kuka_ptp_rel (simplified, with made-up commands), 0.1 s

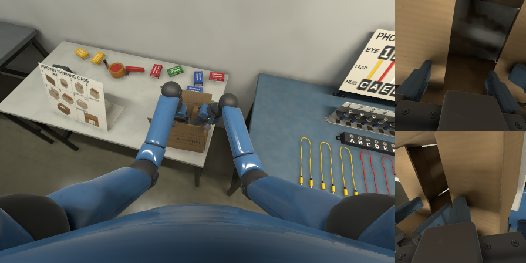R joints -12 17 82 32 -84 24, 558 4 989, 12 56 -82, -17 -80 -57, 0. L joints -14 22 81 0 -104 3, 555 98 988, 0 1 -100, -20 -98 -1, 94. Torso joints 830. Base. Head 0 61. Camera 95 0 1738, 48 0 -88, 0 -100 0

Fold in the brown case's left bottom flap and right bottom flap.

L: PTP_REL {A1 0.05, A2 0.06, A3 -0.02, A4 0.00, A5 -0.04, A6 -0.05}
L: GRIP(93.8)
